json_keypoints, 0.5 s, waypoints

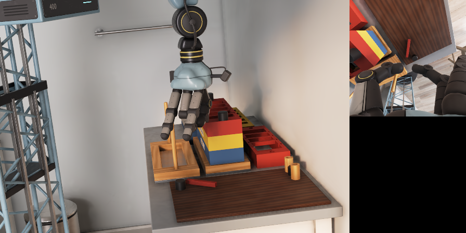R 602 -123 169, -1 -3 -100, -12 -99 3, 19, tips 0 -22 158, 30 122 159, 0 20 160, -30 122 159. Base. Camera 1041 -1423 537, -35 91 -24, 94 33 -9
{"arm": {"points": [602.7, -119.8, 289.0, 603.9, -104.1, 168.5, 599.3, -142.4, 169.6], "thumb": [0.0, -22.1, 158.1], "index": [30.3, 122.4, 159.1], "middle": [0.0, 19.8, 159.8], "ring": [-30.3, 122.1, 159.4]}, "base": [0.0, 0.0, 0.000]}

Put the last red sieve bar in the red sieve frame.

{"arm": {"points": [602.4, -125.3, 139.9, 605.5, -110.9, 19.3, 598.0, -149.1, 20.8], "thumb": [0.0, -22.3, 158.2], "index": [30.3, 125.3, 156.3], "middle": [0.0, 19.9, 159.7], "ring": [-30.3, 124.8, 156.8]}}
